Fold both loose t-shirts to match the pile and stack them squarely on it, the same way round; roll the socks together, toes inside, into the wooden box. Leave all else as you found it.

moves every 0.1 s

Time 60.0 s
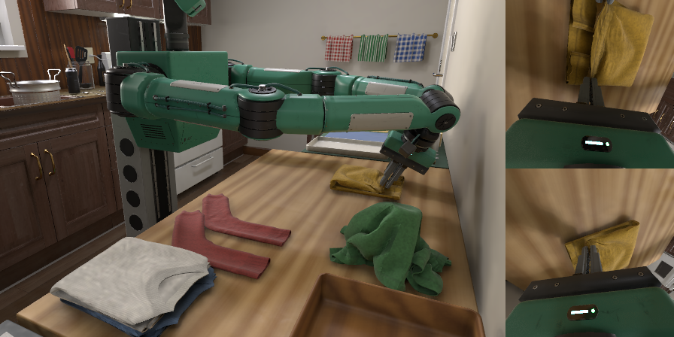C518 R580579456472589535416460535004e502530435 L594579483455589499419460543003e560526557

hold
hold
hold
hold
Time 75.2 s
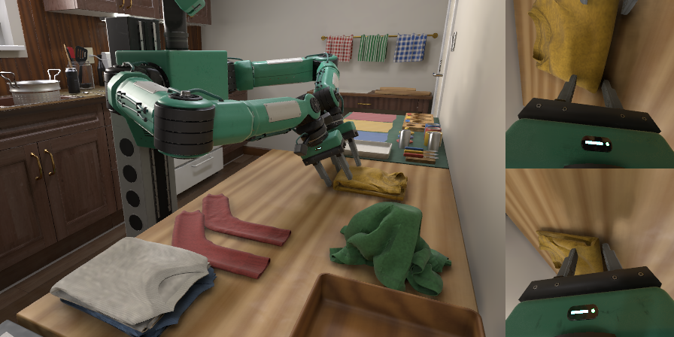C518 R556582469550587500420546538050e467529399 L569583495532587462420547538051e567514606

R501501500500500500494 L501502500500500500493
R501500499 L502501499
R501501499500500500494 L501501499500500499494
R501501499 L501501499
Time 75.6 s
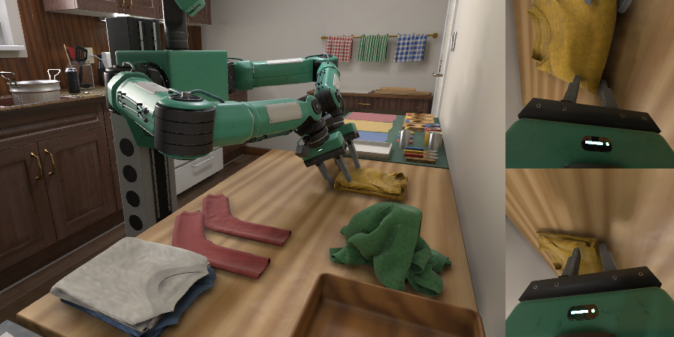C518 R557583469550587500420546538038e467530399 L570583495533587462420547538037e568515606

R501500500500500500494 L501500499500500500494
R502500500 L502501499
R502501500500500500493 L501501499499500500494
R501501500 L501501500
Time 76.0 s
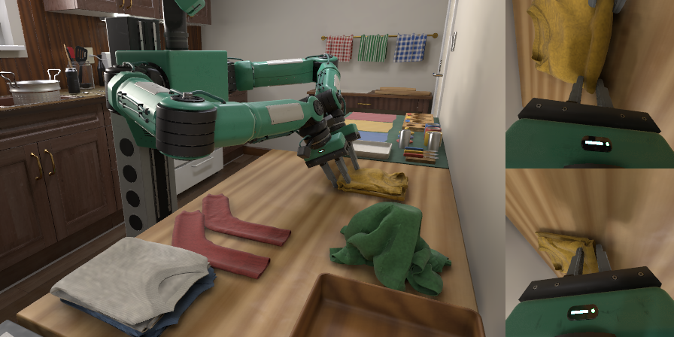C518 R558584468550587500420546538025e468530399 L571584494532586462420547538026e568515605

R501501499500500499494 L501501500500500500493
R501501499 L502501499
R501501499500500500494 L502501499500500500494
R501501499 L502501499
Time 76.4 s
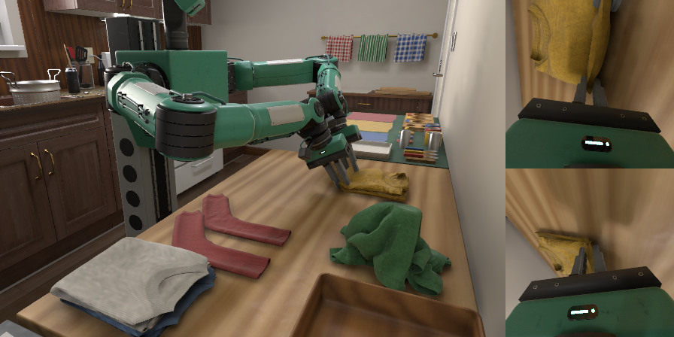C518 R559584468550586500420547538014e468530399 L572585494532587462420547538013e568516605

R501501500500500500495 L501501500500500499495
R501501500 L501501499
R501502499500500500495 L501502499
R502502499500500500495 L501502500
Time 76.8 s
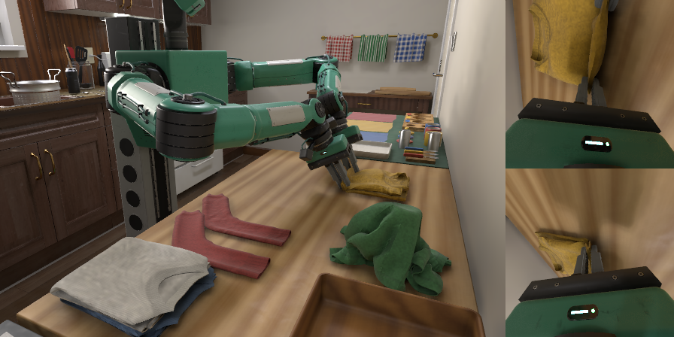C518 R559585468551586500420547538007e468531399 L573585493533586462420547538009e568516605

R501503499 L501502500
L502503500
hold
hold
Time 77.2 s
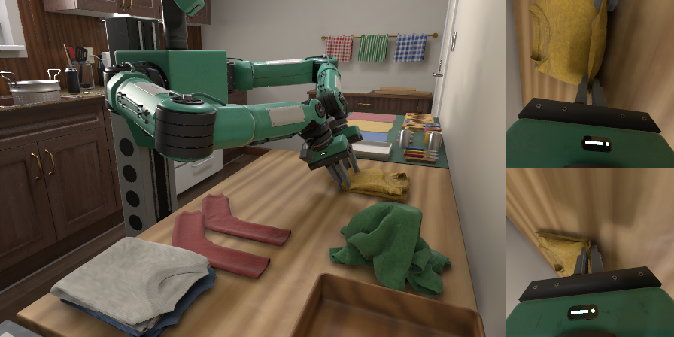C518 R560585468551586500421547538007e468531399 L573585493533586461420547538009e568516605

hold
L501503500500500500500
hold
hold
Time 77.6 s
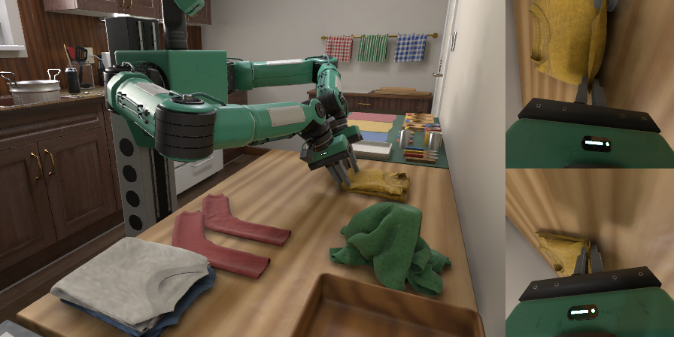C518 R560585468551586500421547538007e468531399 L573585493533586461420547538009e568516605

R501498500499500499500 L502499499499500498500
R501494500498500497500 L502494499498500496500
R500490500497500496500 L501490500498500495500
R500486500497500495500e500491499 L500486500498500495500
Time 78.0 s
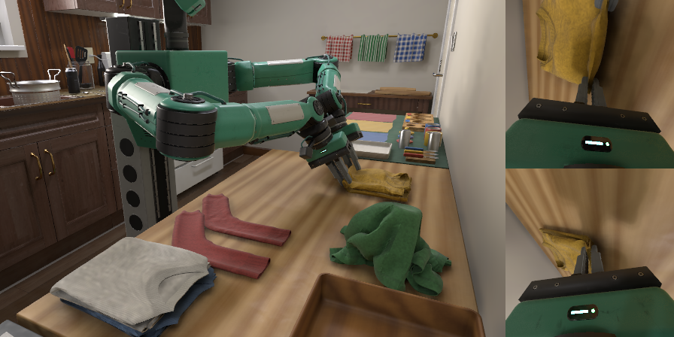C518 R560582467555584497423552537007e468530399 L574582493537583459423552537009e568516606

R500484500497500494500e499493499 L500484500497500494500e499493502
R500482500497500493500e498495499 L500483500497500493500e499491502
R500481499496500492500 L500481500497500492500
R501480499496500492500 L501480500496500492500
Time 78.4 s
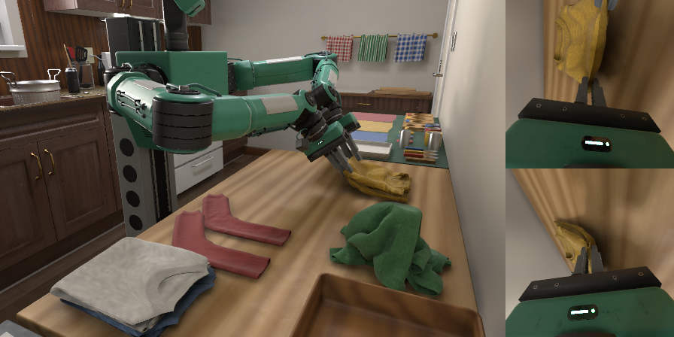C518 R561574467564577493429562533007e467527398 L574575493546577455429562534009e567513607

R501478500497500493500 L501478499496500493500
R500477501497500494500 L500477499497500494500
R500477500497501494500 L500477500498500494500
R501476500497500494500 L501476500498500495500
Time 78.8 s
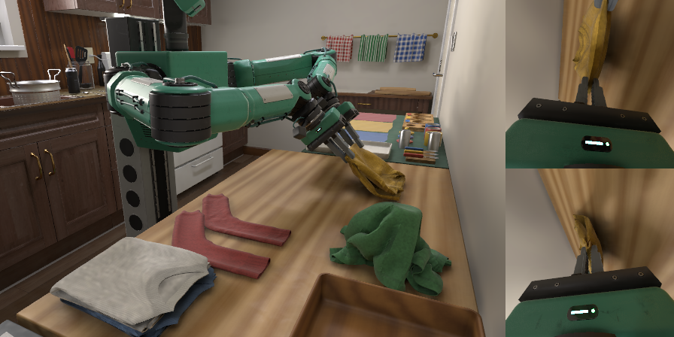C518 R561565467571570490435570531007e466524398 L575565493553570452435570531009e567510608

R501475500498500495500 L500475500498500495500e498488502
R500474499498500495500 L500474500497500495500e497487501
R500473499498500495500 L500473500497500495500
R500473500498500495500e499487500 L500473500498500495500
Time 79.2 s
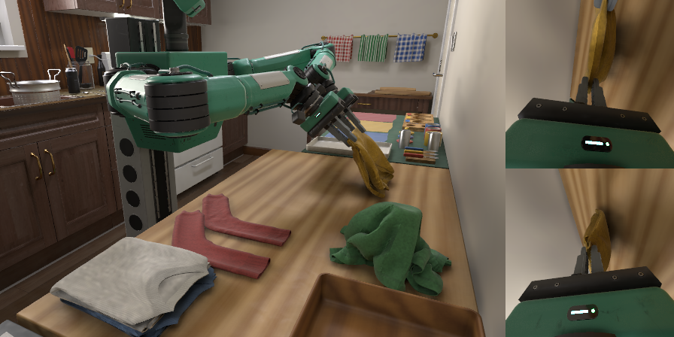C518 R562553466575565488440575529007e466520398 L575553492557564449441575528009e565504610

R500474500497500496500 L501474500498500496500
R500474500497500496500 L500475500498500496500
R500475500498500496500 L500475500498500496500
R500476500499500496500 L500476500498500496500
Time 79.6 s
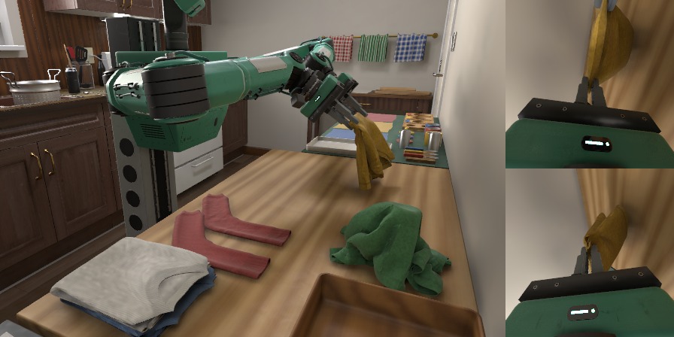C518 R562542466579560486445579526007e465514398 L575543492561559447445580526009e564500611

R500478500499500496500 L500478500499500496500
R500479500498500496500 L500479500499500497500
R500482500498500497500 L499481500498500497500
R499484500499500498500 L499485500
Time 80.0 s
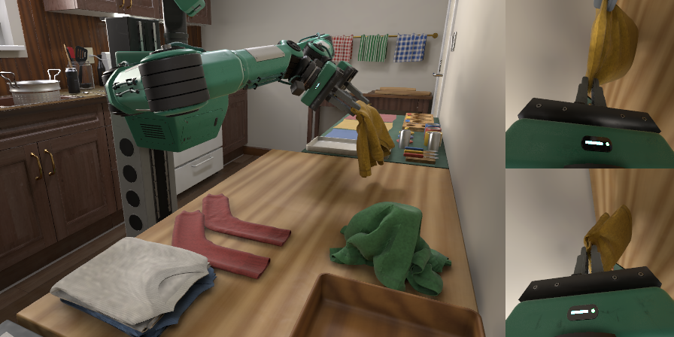C518 R562534466582556485448582524007e465511398 L576534492564555446449583524008e563496612

R499490500499500498500 L500491500
L499496500500500499500
hold
hold
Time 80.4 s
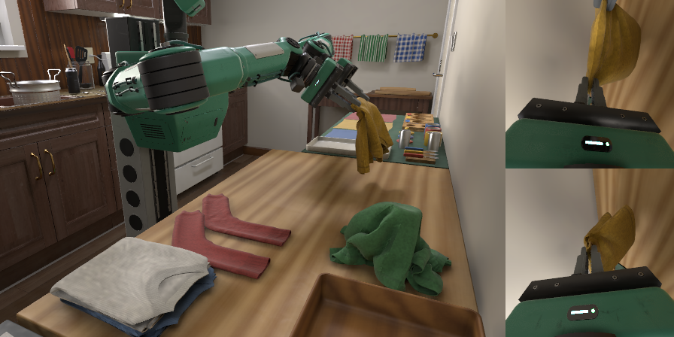C518 R562533466582555484449583524007e465510398 L576533492564555446450583524008e563496612

hold
hold
hold
hold
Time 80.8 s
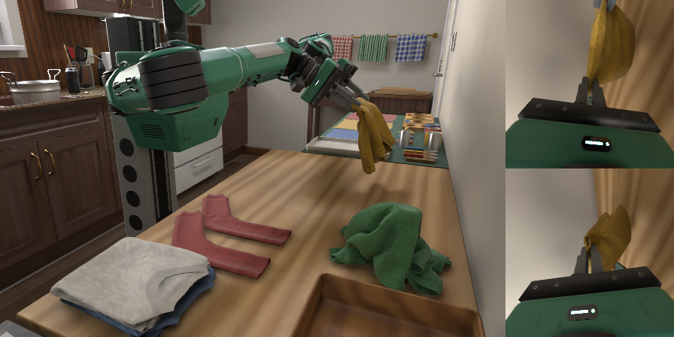C518 R562533466582555484449583524007e465510398 L576533492564555446450583524008e563496612

hold
hold
hold
hold
